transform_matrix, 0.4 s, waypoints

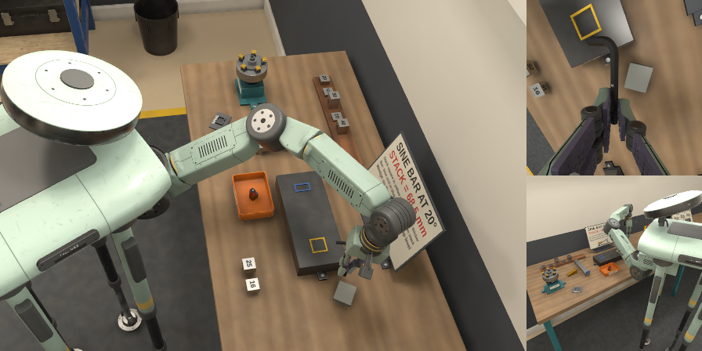R 500 -458 157, -13 16 -98, 62 -76 -20, 7. Base. Camera -78 -749 1329, 40 43 -81, 78 -62 6
matrix: 0.773 0.622 -0.127 0.500 0.635 -0.757 0.156 -0.458 0.000 -0.201 -0.980 0.157; gripper: 0.007
base: 0.000 0.000 0.000

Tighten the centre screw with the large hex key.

matrix: 0.668 0.743 0.028 0.558 0.744 -0.668 -0.025 -0.311 0.000 0.037 -0.999 0.199; gripper: 0.000
